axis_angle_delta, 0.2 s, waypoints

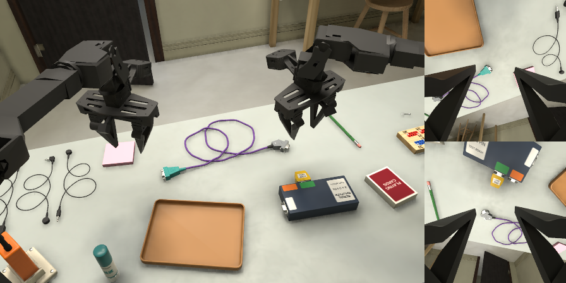R 347 -21 148, 8 3 -100, -37 93 0, 56. L 380 335 166, 1 -2 -100, 54 84 -1, 56. Camera -162 262 650, 71 -13 -69, -22 -97 -5

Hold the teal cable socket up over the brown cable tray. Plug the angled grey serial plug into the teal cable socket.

right position: 2.6 -0.6 -2.2; rotation: 0.20 -0.27 0.94 4.8
left position: 1.4 -0.7 -2.6; rotation: -0.16 -0.04 -0.99 16.4; gripper: 5.6
